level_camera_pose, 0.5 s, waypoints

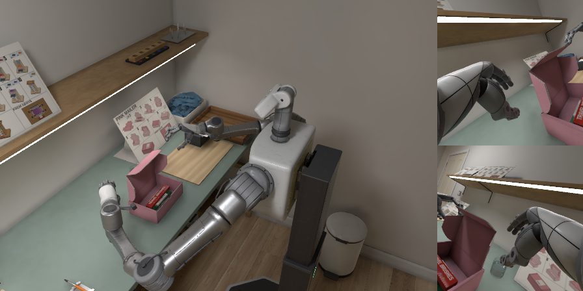R -197 1113 1594, -66 68 -31, -72 -69 2, 61, tips 12 11 134, 25 89 136, 7 89 135, -11 88 131. L -420 1157 1264, -4 74 67, 44 61 -65, 56, tips 13 -15 134, 24 -87 136, 7 -87 135, -12 -88 131. Base. Camera 2171, 1 58 82, 100 -2 0
R451778648434568469428431502061t500500500i500500500m500500500r500500500 L395789566496574567544561435056t500500500i500500500m500500500r500500500 B500500500

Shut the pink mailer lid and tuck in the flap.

R435790649446574460422438492057t500503500i500499500m500498500r500499500 L399790574496574567544561435056t500501500
